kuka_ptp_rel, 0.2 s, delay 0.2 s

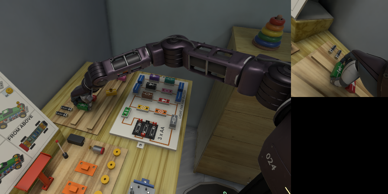R joints 81 52 -94 67 62 -49 47, 628 -374 31, 0 0 -100, 94 -34 0, 27, tips 13 12 104, 13 65 105, 5 37 59, -8 34 53, -17 33 48. Torso joints 569. Base. Camera 416 133 568, -6 -71 -70, -100 6 2

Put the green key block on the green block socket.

PTP_REL {A1 1.21, A2 0.64, A3 0.52, A4 1.09, A5 0.58, A6 -1.53, A7 -0.83}
GRIP(11.9)
SET_middle({middle_x 0.0, middle_y 0.0, middle_z -1.1})
SET_ring({ring_x 0.1, ring_y -0.1, ring_z -1.4})
